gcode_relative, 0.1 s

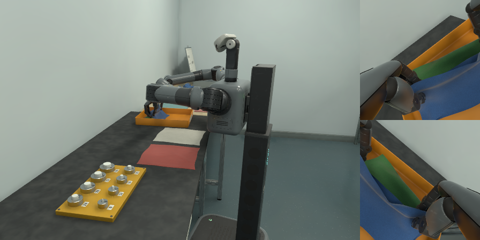R 637 -330 57, -19 1 -98, 93 33 -17, 0, tips 18 33 123, 24 47 124, 6 49 125, -12 45 119. L 584 -151 60, -15 -11 -98, -97 -20 17, 0, tips 18 -45 120, 25 -60 125, 6 -59 123, -13 -56 121. Base. Camera -244 1351 523, 37 -88 -28, -92 -39 2

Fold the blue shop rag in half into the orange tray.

T1 G91 G1 X4.7 Y1.9 Z-3.3
T2 G91 G1 X5.8 Y1.3 Z-2.7
